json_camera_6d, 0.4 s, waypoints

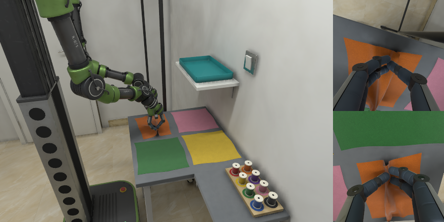R -58 93 1297, 3 87 50, -98 13 -16, 0, tips 0 -6 142, 12 8 144, -12 9 145. L -98 -2 1468, 3 87 49, 92 -22 32, 0, tips 0 5 145, 12 -4 147, -12 -5 146. Base. Camera 777, -3 -87 -50
{"right": {"position": [-0.058, 0.093, 1.297], "rotation": [0.206, 0.480, -0.853, -0.978, 0.129, -0.164], "gripper": 0.000, "thumb": [0.000, -0.006, 0.142], "index": [0.012, 0.008, 0.144], "middle": [-0.012, 0.009, 0.145]}, "left": {"position": [-0.098, -0.002, 1.468], "rotation": [-0.387, -0.446, 0.807, 0.922, -0.217, 0.322], "gripper": 0.000, "thumb": [0.000, 0.005, 0.145], "index": [0.012, -0.004, 0.147], "middle": [-0.012, -0.005, 0.146]}, "base": [0.000, 0.000, 0.000]}

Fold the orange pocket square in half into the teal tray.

{"right": {"position": [-0.059, 0.097, 1.300], "rotation": [0.206, 0.480, -0.853, -0.978, 0.129, -0.164], "gripper": 0.000, "thumb": [0.000, 0.007, 0.135], "index": [0.012, -0.002, 0.140], "middle": [-0.012, -0.002, 0.140]}, "left": {"position": [-0.075, 0.000, 1.473], "rotation": [-0.493, -0.417, 0.764, 0.870, -0.266, 0.416], "gripper": 0.023, "thumb": [0.000, 0.020, 0.145], "index": [0.012, -0.019, 0.147], "middle": [-0.012, -0.020, 0.146]}, "base": [0.000, 0.000, 0.000]}
